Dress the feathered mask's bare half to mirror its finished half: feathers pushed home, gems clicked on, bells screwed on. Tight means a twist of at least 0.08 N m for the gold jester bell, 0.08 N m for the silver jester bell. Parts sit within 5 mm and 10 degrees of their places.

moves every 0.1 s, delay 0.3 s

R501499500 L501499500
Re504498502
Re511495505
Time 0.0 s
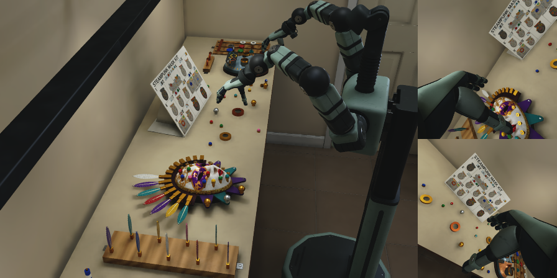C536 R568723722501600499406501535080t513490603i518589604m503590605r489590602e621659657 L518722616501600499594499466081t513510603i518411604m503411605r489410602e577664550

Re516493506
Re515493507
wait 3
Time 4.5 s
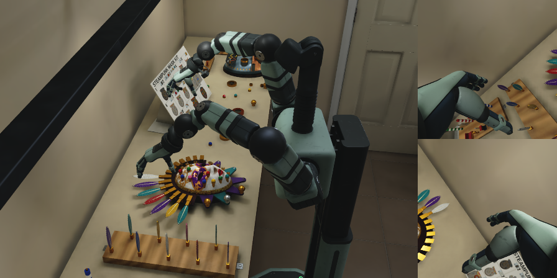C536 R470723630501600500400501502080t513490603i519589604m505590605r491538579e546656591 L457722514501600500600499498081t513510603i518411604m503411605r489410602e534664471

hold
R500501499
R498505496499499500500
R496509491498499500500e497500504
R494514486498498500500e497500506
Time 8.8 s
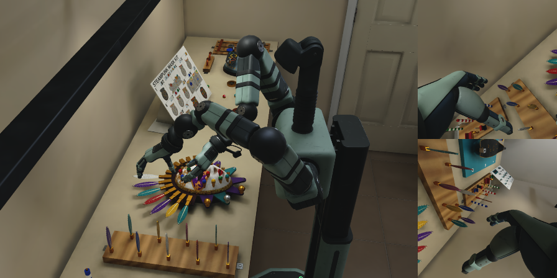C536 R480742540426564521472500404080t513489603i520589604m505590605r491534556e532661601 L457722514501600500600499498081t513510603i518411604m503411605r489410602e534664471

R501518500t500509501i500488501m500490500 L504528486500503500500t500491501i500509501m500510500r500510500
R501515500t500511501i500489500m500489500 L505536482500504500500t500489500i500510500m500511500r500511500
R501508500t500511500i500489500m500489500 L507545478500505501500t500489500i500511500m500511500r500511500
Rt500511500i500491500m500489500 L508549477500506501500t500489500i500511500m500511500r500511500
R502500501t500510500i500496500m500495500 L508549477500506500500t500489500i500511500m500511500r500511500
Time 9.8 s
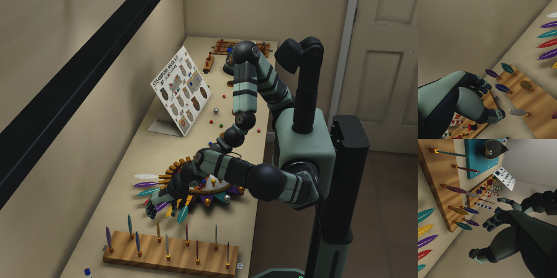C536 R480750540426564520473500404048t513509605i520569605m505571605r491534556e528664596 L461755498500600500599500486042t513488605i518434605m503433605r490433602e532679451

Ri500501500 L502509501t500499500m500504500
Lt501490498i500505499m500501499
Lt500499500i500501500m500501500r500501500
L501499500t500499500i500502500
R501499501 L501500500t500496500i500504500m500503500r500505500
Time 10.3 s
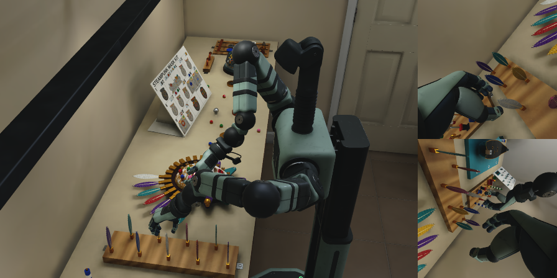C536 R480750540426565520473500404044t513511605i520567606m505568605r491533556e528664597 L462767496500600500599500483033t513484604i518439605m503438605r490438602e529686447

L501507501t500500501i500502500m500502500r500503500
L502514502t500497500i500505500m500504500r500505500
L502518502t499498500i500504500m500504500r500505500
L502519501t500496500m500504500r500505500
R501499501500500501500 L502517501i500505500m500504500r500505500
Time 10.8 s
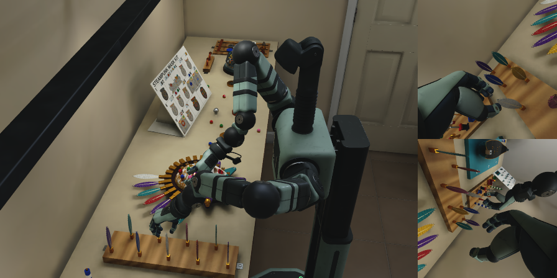C536 R480750540426564520473500404044t513511605i520567606m505568605r491533556e528664597 L462768495500600500599500483023t513478604i518444605m504441605r490442602e528687447

L501514501t500497500i500504500m500504500r500505500
L501508501t500497500i500504500m500504500r500505500
Lt500497500i500505500m500504500r500505500
Lt500497500i500505500m500504500r500505500
Lt500496500i500505500m500504500r500505500
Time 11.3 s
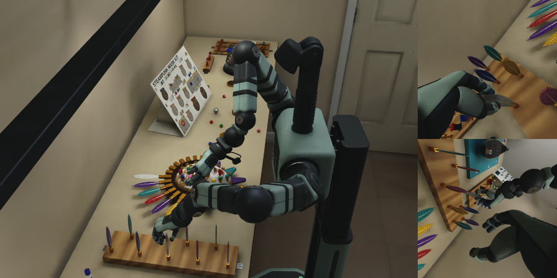C536 R480750540426564520473500404044t513511605i520567606m505568605r491533556e528664596 L462778496500600500599500483015t513475604i518449605m504446605r490449602e525691447

Li500505500m500504500r500505500
Lt500496500m500505500
Lt500496500m500505500
L501497501t500501500m500505500
L501491501t500497499i500504499m500500499r500503500
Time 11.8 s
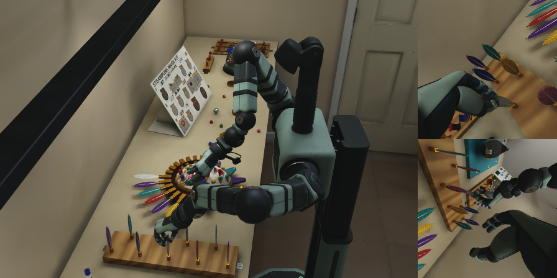C536 R480750540426564520473500404044t513511605i520567606m505568605r491533556e528664596 L463779496500600500599500483004t513470604i518456606m504452605r490456602e524691447

L501482501t500492497i499507498m500500499r500504500
L502473503t501486495i499508497m500500499
L503467506m500502499
L505467515m500504498e506484509
L506470524e500482516
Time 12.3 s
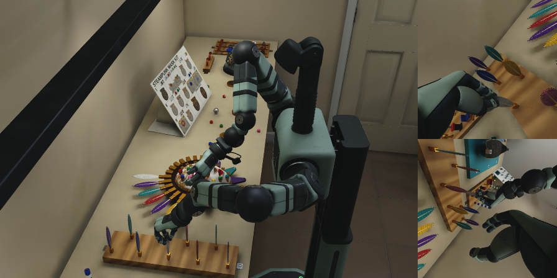C536 R480750540426564521473500404044t513511605i520567606m505568605r491533556e528664596 L462775496500600500599500483000t513470604i518458605m504455605r489460603e526689447

L506474534499501498500e494479525
R501500501 L506478538
L505487526500500498500
hold
hold
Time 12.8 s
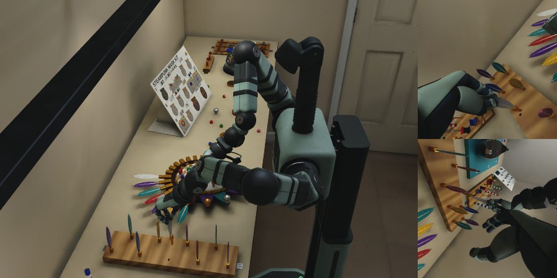C536 R480749540426564521473500404044t513511605i520567606m505568605r491533556e528664596 L464759505500600500598500483000t512468604i517459605m503455605r490462602e528679454

hold
hold
hold
hold
Lt503487496
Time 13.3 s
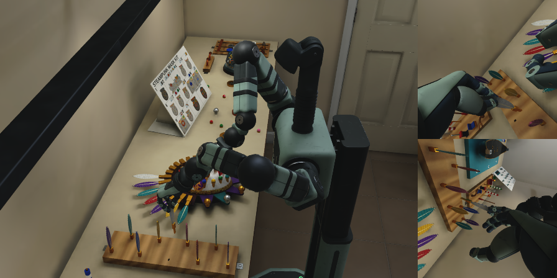C536 R480750539426564521473500404044t513511605i520567606m505568605r491533556e528664596 L465756511502600500598498483000t512468604i517459605m503455605r490462602e527676459

hold
hold
hold
L501498505
L502492520499501497500
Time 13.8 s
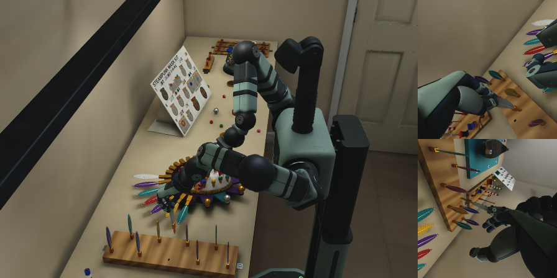C536 R480750540426564520473500404044t513511605i520567606m505568605r491533556e528664596 L465756511502600500598498483000t512468604i517459605m503455605r490462602e527676459

L502486535498503493500
L500483542497504489500
L498484541497504485500
L495485536496505483500
L493485532496505482500
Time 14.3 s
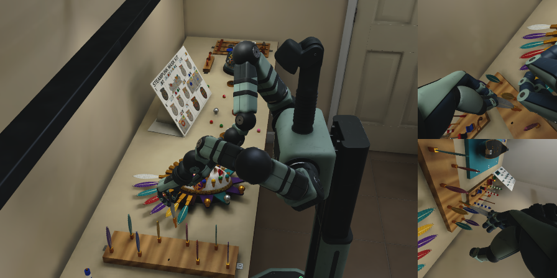C536 R480750539426564521473500404044t513511605i520567606m505568605r491533556e528664596 L465753518507600499598493481000t512468604i517459605m503455605r490462602e524673466

L493486529497505483500
L494487527497505484500
L495489523497504485500
L496491520497503487500
L497492515498503491500
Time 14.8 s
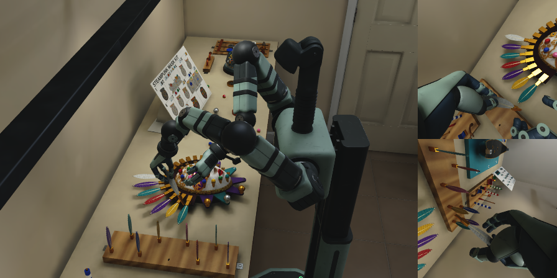C536 R480750540426564521473500404044t513511605i520567606m505568605r491533556e528664596 L462745536536593491589463474000t512468604i517459605m503455605r490462602e517671490

L498494511499502494500
L500497505500501496500
L501499501
L501499499500500500500
hold
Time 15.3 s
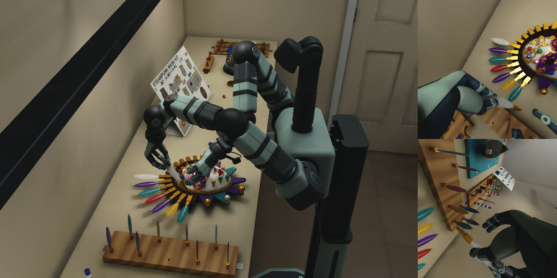C536 R480750540426564520473500404044t513511605i520567606m505568605r491533556e528664596 L459740546554583484578444471000t512468604i517459605m503455605r490462602e513676510

hold
hold
L502499500
L503499499
hold
hold
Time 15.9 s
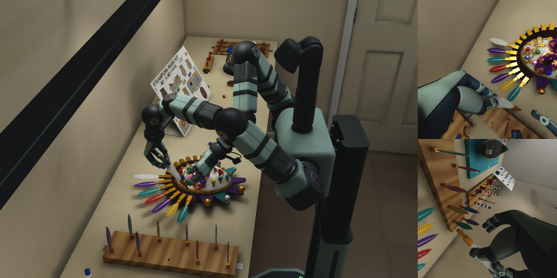C536 R480750540426564520473500404044t513511605i520567606m505568605r491533556e528664596 L459740546555582484577443471000t512468604i517459605m503455605r490462602e513676512

hold
R499501500502503500500t500503500i500496500m500496500
R497504499504506500500t500505500i500495500m500495500
R496506497506508500500i500495500m500495500
R494508497507510500500t500505500i500495500m500495500
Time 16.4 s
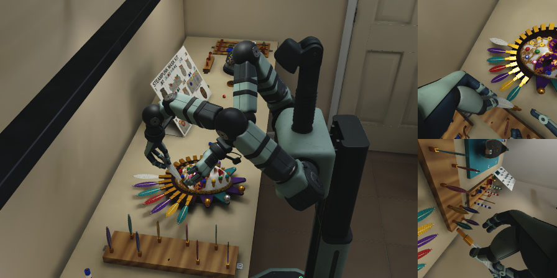C536 R480750540426564521473500404044t513511605i520567606m505568605r491533556e528664596 L459740546555582484577443471000t512468604i517459605m503455605r490462602e513676511

R492509499507510500500t500505500i500494500m500495500e494511475
R491509501506509500500t500505500i500494500m500495500e486515484
R491509504504506500500t500505500i500494500m500495500e486513493
R492508506t500505500i500494500m500495500
R496504505t500505500i500494500m500495500
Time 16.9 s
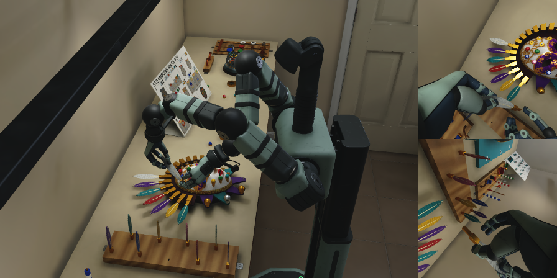C536 R476754540431560540458511410029t513518605i520559606m505560605r491533556e529666583 L460740546555582484577443471000t512468604i517459605m503455605r490462602e513676511

Rt500505500i500494500m500495500
Rt500505500i500494500m500495500
Rt499506500i500494500m500495500
Rt499506500i500494500m500495500
Rt500501499i500498499m500494499
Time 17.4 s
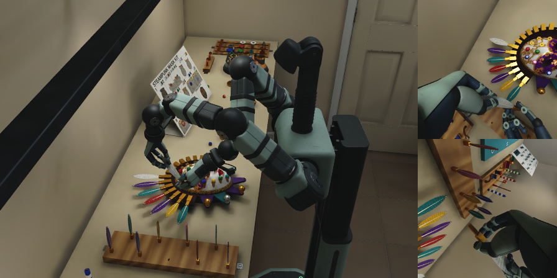C536 R473757542432559544454513412014t513524605i520550606m505552605r491533556e525670581 L459740546555582484577443471000t512468604i517459605m503455605r490462602e513676512

Ri500499499m500494500 Lt503487495m500503499
Rt500509498i499494498m500498499
Rt501517496i499492498m500497498r500500498
Rt502523493i498489497m499494496
Rt502522492i497488496m499493496r500500497 Lt503490496i500505498m501502499
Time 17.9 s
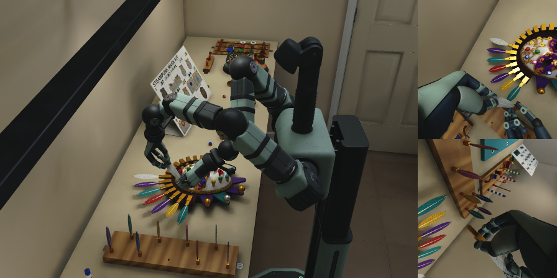C536 R473757541432559544455513412009t513525605i520547606m505546606r491533556e525670581 L459740546555582484577443471000t512468604i517459605m503455605r490462602e513676512

Ri496488495m499492496 L501500500500501500500t501497499i500502500m500501500
Rr500500498 L501500500501502500500t500501500i500499500m500499500
Rt501519493i497488495r500500498 Lr500499500
R502499501 L501500499m500499500r500498500
R505499510500500499500r500500498 L495502494501499503500t500501500i500499501m500498500
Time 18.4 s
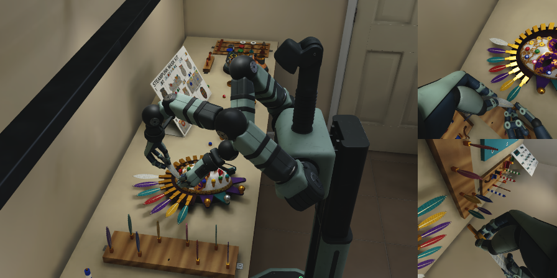C536 R473757541432559544454513412005t513529605i520546606m505547605r491533553e525670581 L459740546555582484577443470000t512469604i518458605m503455605r490462602e513676512

R506499521499500498500 L487506487501498506500t500503500i500497501m500496500r500496500
R499503533496499494500r500501498 L478510479502497509500t500507500i499491501m500494500r500495499
R488509542492498488500 L470512473502496511500t500510500i500487500m500491500r500486500
R477515549489498483500t505518494r500501498e482514592 L463515468503495513500t500510500i500487499m500490500r500483501
R470519553487498481500e489526595 L459518465503495515500t500506500m500493500r500487500
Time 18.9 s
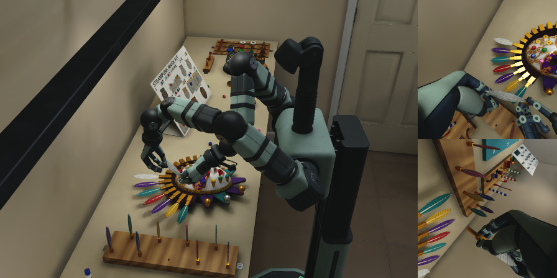C536 R475757547434561543455513412004t510529605i519545606m505547605r491533550e525668585 L455742542550585486580448470005t512471604i518455606m503452605r490459602e512676508

R468519554486498480500e495537588 L459518463503495517500t500502500r500492500
R469520553486497480500e499541573 L460517461503495517500
R469519552486497480500t504518493m500492496r500501499e500540552 L461517460504495517500
R468520552487497480500e496538533 L461517461504495516500
R468521552487497480500e489537518 L464518465503495514500
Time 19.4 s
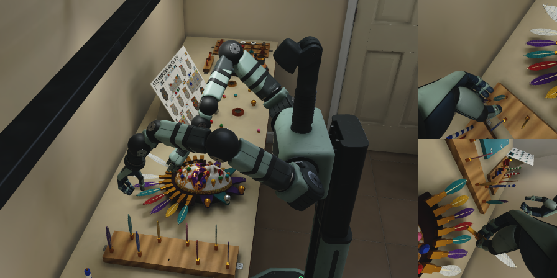C536 R461767573458587525462508408004t511529605i519545606m505547605r491535548e517678629 L434752524527596494593472475027t512481604i517441605m503441605r490442602e507681493

R469522550488497481500e483537506 L470517471502496512500
R476524540490498484500 L482521482501498508500
R483526529492499488500 L492524491501499504500
R491528517495499493500 L499524497
R496530508 L501522498
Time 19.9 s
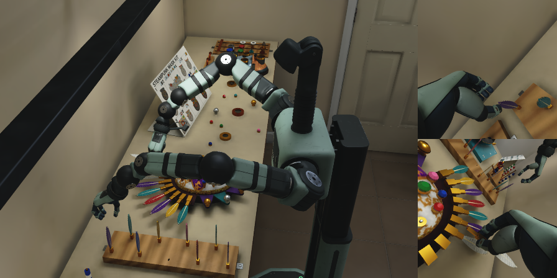C536 R444779599493600502468499405004t511529605i519545606m505547605r491536547e514698646 L415762506502600499598497482027t512481604i517441605m503441605r489441602e503691481

R500526502 L502521499
R501520500 L502520499
R501511499 L502518500
L501516500
L501509500
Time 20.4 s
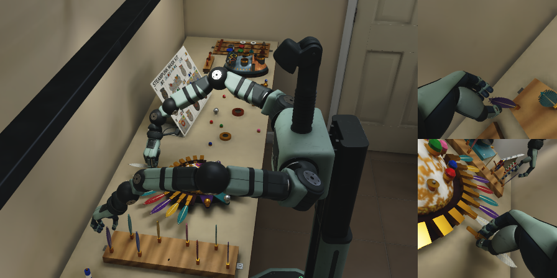C536 R440794605502600496469496405004t511529605i519545606m505547605r491536547e507712643 L413774504501600500598499483027t512481604i517441605m503441605r489441602e500698479

hold
Rt505518494r500501500
hold
hold
hold
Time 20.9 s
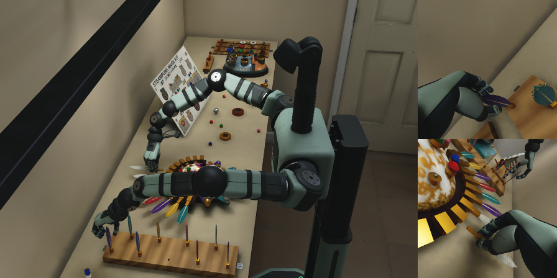C536 R440796605502600496469497405004t511529605i519545606m505547605r491536547e506714643 L413780504501600500598499483027t512481604i517441605m503441605r489441602e499701479

R501499499
R501499498
hold
hold
hold
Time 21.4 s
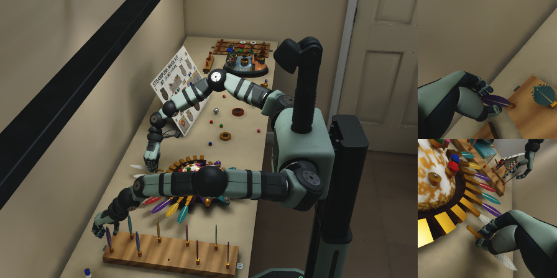C536 R440796605502600496469497405004t512529605i519545606m505546605r491536547e506714643 L413780505501600500598499483027t512481604i517441605m503441605r489441602e499701479

R503499499500501499500 L501500498t500496500i500503500m500503500r500504500
R505499498500503499500 L500500496t500495500i500505500m500505500r500505500
R506498497500504500500 L500501495t500495500i500505500r500505500
R506498497 Lt500495500i500505500m500505500r500505500
R506499498500501500500 Li500505500m500505500r500505500
R506499498 Lt500496500i500505500m500505500r500505500
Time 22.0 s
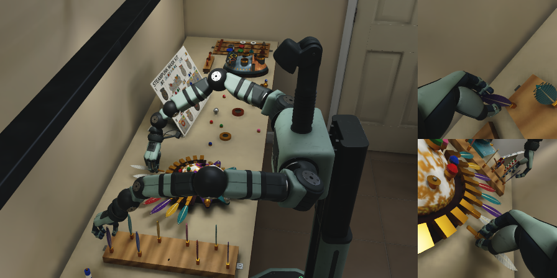C536 R441796604503600496466497406004t512529605i519545606m505546605r491536547e507713643 L413780504501600500598499483020t512477604i517444605m503444605r489445602e499701479

R507499498 Lt500496500i500505500m500505500r500505500
R507499498 Lt500496500i500505500m500505500r500505500
R507499498 Lt500496500i500506500m500505500r500505500
R507499498 Lt500496500i500506500m500505500r500506500
R507499498 Lt500495500m500505500r500504500
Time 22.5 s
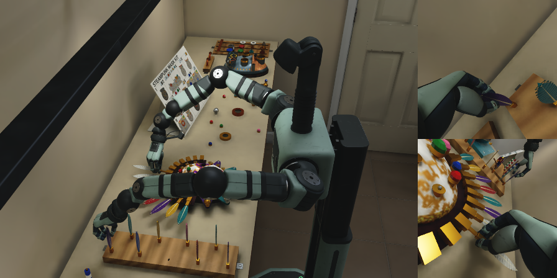C536 R444796603503600496464497407004t512529605i519545606m505546605r491536547e508712645 L413780503501600500598499483008t512472604i517451606m503451605r489452602e499702478

R506499498 Lt500499500m500501500r500503500
R506499498 Lt501494498i500504498m501501499r500505500
R506499498 Lt501489496i500506497m501502498
R507499498 Lt502486495i499507497m501503498
R507499497 Lt501488495
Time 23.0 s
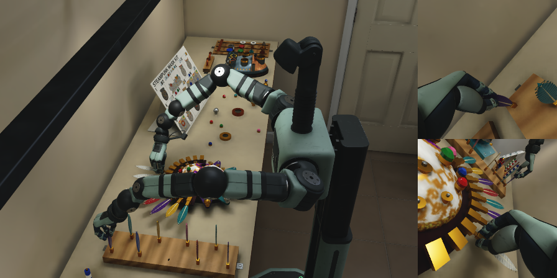C536 R447796602503600496464497407004t512529605i519545606m505546605r491536547e510710647 L413780503501600500598499483000t512469605i518456606m503456606r489458602e499702478

R505499498 Lt501488495i499508497m500505498
Lt501489496
R501499499
hold
hold
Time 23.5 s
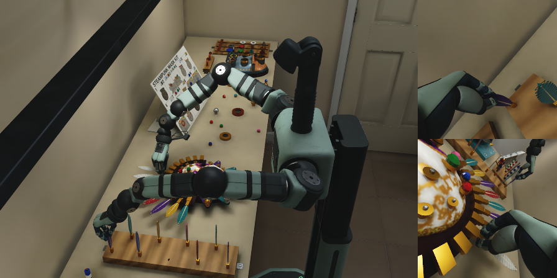C536 R449796602502600496464497407004t512529605i519545606m505546605r491536547e511709648 L413780503501600500598499483000t513467604i517457606m504456605r489462603e499702478

hold
hold
hold
Rt503513496i499492497m499495498 L502491499
Rt501504499i500498499m500499499 L502482500
Rt500499500i500501500m500501500 L502472501
